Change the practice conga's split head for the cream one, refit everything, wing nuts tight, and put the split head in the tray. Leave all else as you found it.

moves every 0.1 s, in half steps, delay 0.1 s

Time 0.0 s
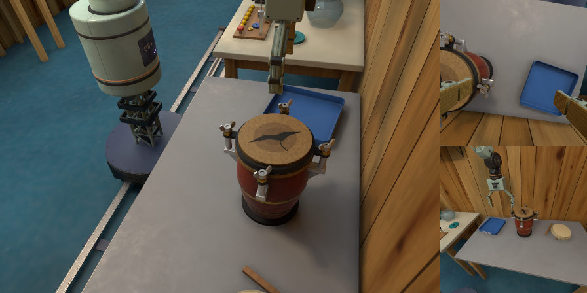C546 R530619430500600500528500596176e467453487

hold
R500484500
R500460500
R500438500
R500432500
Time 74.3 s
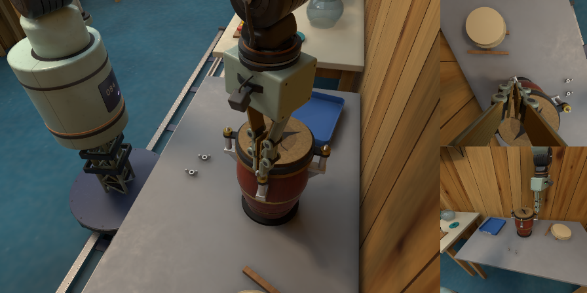C546 R511621354500600500433500574003e447455411

R476444518500510500500
R452450533500520500500
R420466553500530500500
R398486567501536502500
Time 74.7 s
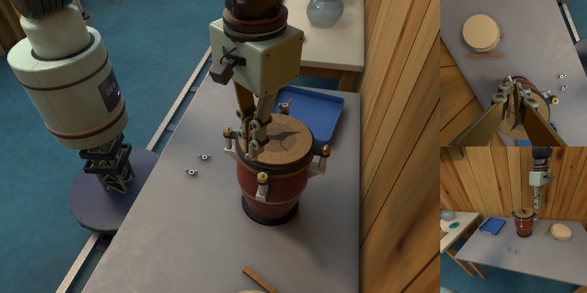C546 R502611361501600499443501582003e438445418

R387500576504538502500
R387504576504538502500
R386514574505538504500
R392530573503538505500
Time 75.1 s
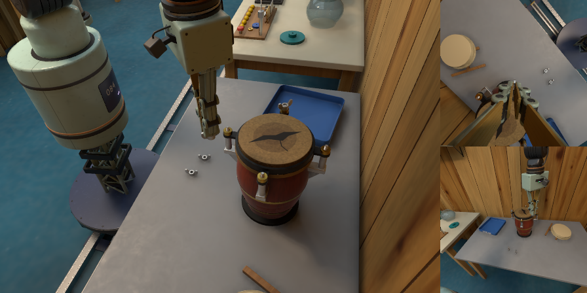C546 R479612376502600499467502594003e424434427

R408562563503538505500
R425592550503536505500
R448618533505536504500
R466628521504538502500
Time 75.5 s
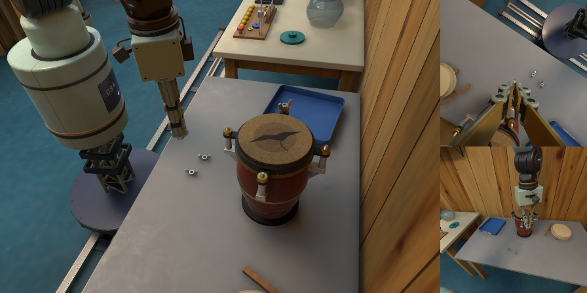C546 R463629387501600500494500600003e426437422

R478632514501538502500
R484632512498536501500
R484628512498532501500
R483622511497526499500
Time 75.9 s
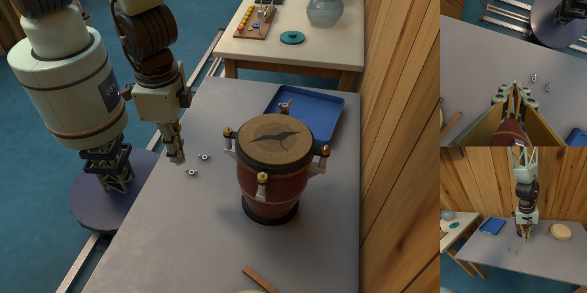C546 R458660390499600501522499598003e443456405

R486604509497518499500
R492582505499512498500
R494566506499510498500
R497564502500508500500
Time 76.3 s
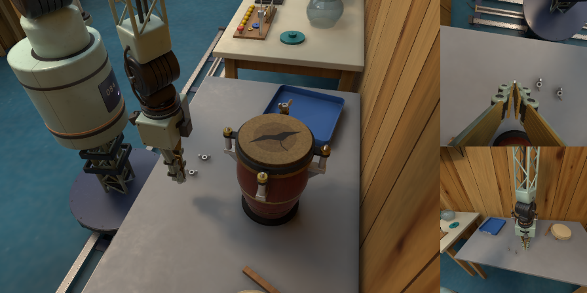C546 R456677391500600500531500595003e453473394

R498566501500510500500
R500556500
R500542500499504498500
R498520501
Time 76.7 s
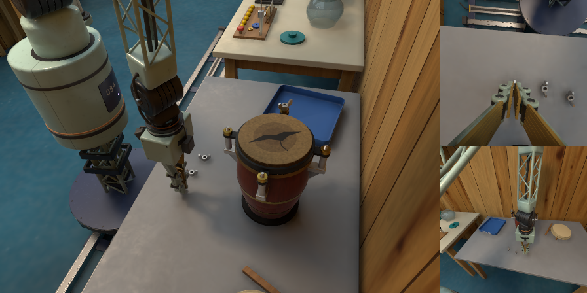C546 R456687391499600501535499594003e459485388

R500508500
hold
hold
R500502500500500500518
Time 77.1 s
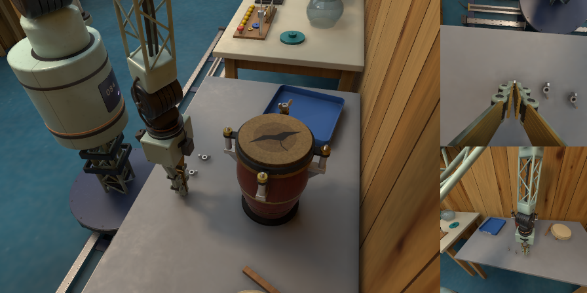C546 R456688391500600500535500594003e460485387

hold
hold
hold
hold
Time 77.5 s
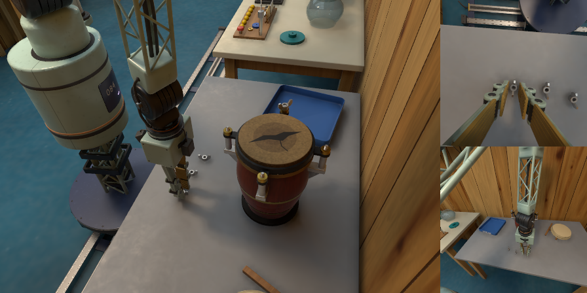C546 R456688391500600500535500594024e460486387

hold
R500464500500508500500
R501432502500518500516
R501430502500518500500
R503458501500510500500
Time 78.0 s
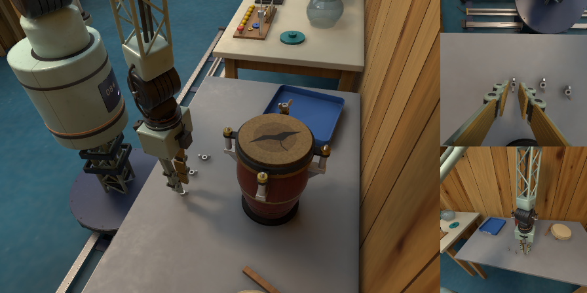C546 R456678391500600500543500590029e455475392

R504472500501508502500
R503468501501508502500
R504470500501508502500
R504470500500506500500
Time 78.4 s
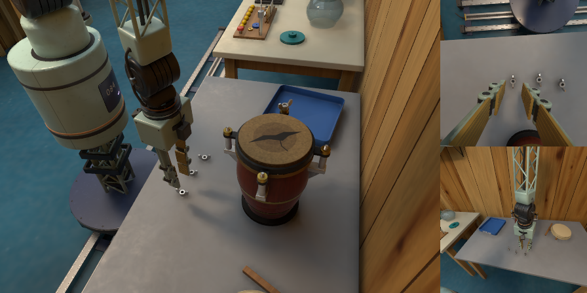C546 R457672391500600500548500587040e452469396

R503470501500506500500
R503472501500508500500
R504462500500512500500
R509434504502524499500
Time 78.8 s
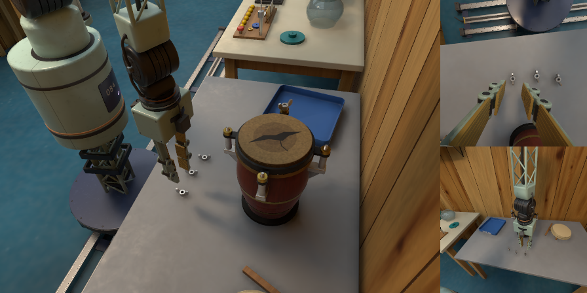C546 R458665391500600500554500584040e448463400

R514404503500538500500
R518384505500552500500
R521374503501566502500
R525366506503576501500
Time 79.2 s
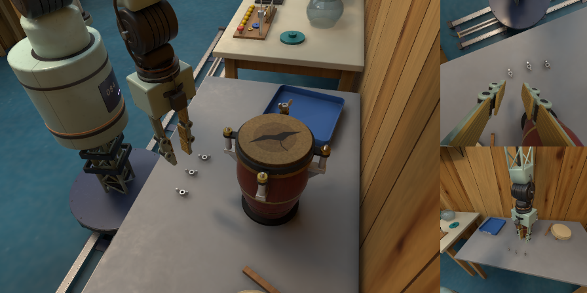C546 R461643392501600499580500560040e436445416

R534372509503578501500
R555390512503574501500
R577410517501570502500
R598438523501568502500
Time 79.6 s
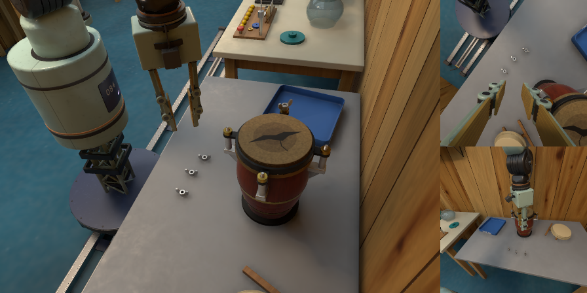C546 R474617395500600499600500505040e426432433

R609466526502568499500
R614484527502568499500
R617496528503566498500
R618502529502566496500
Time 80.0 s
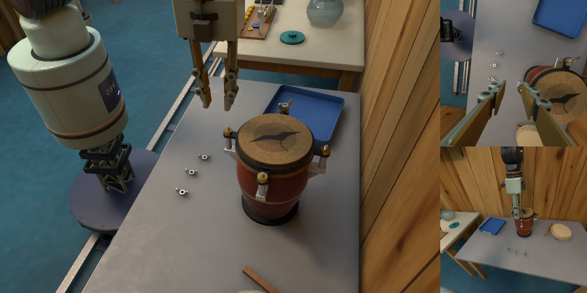C546 R494614400499600500593501463040e435435439

R620504528500566496500
R621504530500568496500
R613504528500564496500
R600504524501558494500
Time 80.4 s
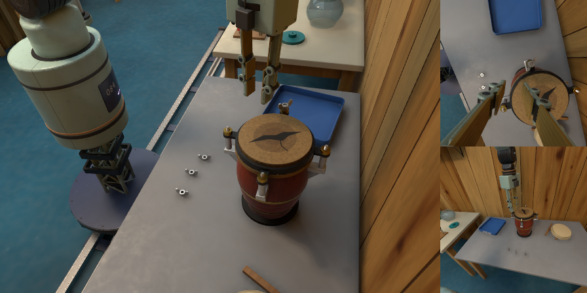C546 R521614407498600499562500421040e448442443

R578510519501546494500
R555518512501536494500
R529516505500520496500
R513510501501508497500
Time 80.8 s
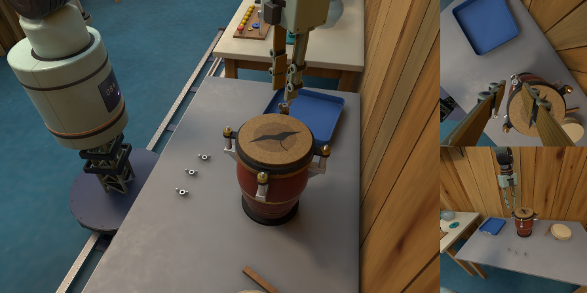C546 R530616409499600499543500410040e456446443

hold
hold
R499520498
R498536497
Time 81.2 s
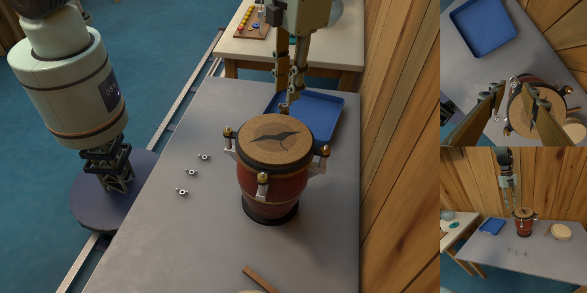C546 R530617409500600500543500410040e457447443

R499542498
R498528501
R500514500499500498500
hold
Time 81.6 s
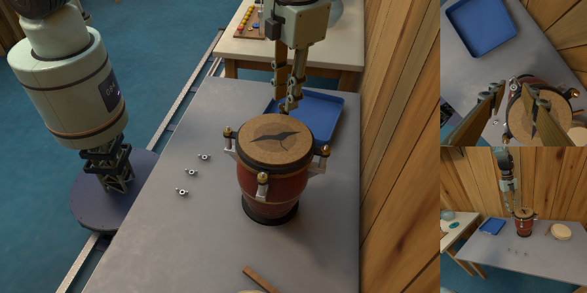C546 R530624409500600500543500410040e460450441

hold
R500498500500500500460
R500500500
hold
